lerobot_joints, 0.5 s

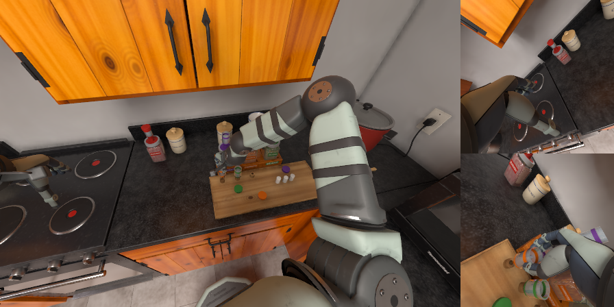R joints 127 26 30 113 31 20 -15, 533 -189 111, 0 0 -100, 100 1 0, 25, tips 13 20 104, 21 57 105, 4 57 105, -8 34 52. L joints 170 35 31 119 48 -16 -18, 472 231 350, 0 0 -100, -100 0 0, 81, tips 13 10 103, 18 -89 104, 3 -89 105, -11 -90 102. Torso joints 826. Base. Camera 127 -35 669, 61 -29 -73, -43 -90 0
{"right_j1.pos": 126.8, "right_j2.pos": 26.2, "right_j3.pos": 29.7, "right_j4.pos": 112.7, "right_j5.pos": 31.3, "right_j6.pos": 20.1, "right_j7.pos": -15.1, "right_grip.pos": 31, "right_thumb_x.pos": 12.8, "right_thumb_y.pos": 19.5, "right_thumb_z.pos": 104.1, "right_index_x.pos": 20.6, "right_index_y.pos": 57.5, "right_index_z.pos": 105.2, "right_middle_x.pos": 4.0, "right_middle_y.pos": 57.4, "right_middle_z.pos": 104.7, "right_ring_x.pos": -8.5, "right_ring_y.pos": 33.8, "right_ring_z.pos": 52.2, "left_j1.pos": 169.9, "left_j2.pos": 35.1, "left_j3.pos": 30.5, "left_j4.pos": 118.9, "left_j5.pos": 47.6, "left_j6.pos": -16.0, "left_j7.pos": -18.4, "left_grip.pos": 100, "left_thumb_x.pos": 12.6, "left_thumb_y.pos": 10.3, "left_thumb_z.pos": 103.3, "left_index_x.pos": 17.7, "left_index_y.pos": -89.0, "left_index_z.pos": 104.3, "left_middle_x.pos": 3.4, "left_middle_y.pos": -89.5, "left_middle_z.pos": 105.3, "left_ring_x.pos": -10.6, "left_ring_y.pos": -90.1, "left_ring_z.pos": 102.1, "t1.pos": 825.9, "forward.pos": 0.0, "left.pos": 0.0, "turn_left.pos": 0.0}

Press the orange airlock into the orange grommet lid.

{"right_j1.pos": 142.6, "right_j2.pos": 27.5, "right_j3.pos": 32.8, "right_j4.pos": 112.9, "right_j5.pos": 42.3, "right_j6.pos": 5.1, "right_j7.pos": -8.6, "right_grip.pos": 13, "right_thumb_x.pos": 16.6, "right_thumb_y.pos": 52.7, "right_thumb_z.pos": 90.1, "right_index_x.pos": 17.6, "right_index_y.pos": 40.3, "right_index_z.pos": 99.3, "right_middle_x.pos": 4.2, "right_middle_y.pos": 41.4, "right_middle_z.pos": 97.9, "right_ring_x.pos": -8.4, "right_ring_y.pos": 34.8, "right_ring_z.pos": 48.4, "left_j1.pos": 169.7, "left_j2.pos": 35.0, "left_j3.pos": 30.6, "left_j4.pos": 118.8, "left_j5.pos": 47.6, "left_j6.pos": -16.1, "left_j7.pos": -18.3, "left_grip.pos": 100, "left_thumb_x.pos": 12.6, "left_thumb_y.pos": 10.3, "left_thumb_z.pos": 103.3, "left_index_x.pos": 17.8, "left_index_y.pos": -89.0, "left_index_z.pos": 104.3, "left_middle_x.pos": 3.4, "left_middle_y.pos": -89.5, "left_middle_z.pos": 105.3, "left_ring_x.pos": -10.6, "left_ring_y.pos": -90.1, "left_ring_z.pos": 102.1, "t1.pos": 825.8, "forward.pos": -0.1, "left.pos": 0.0, "turn_left.pos": 0.0}
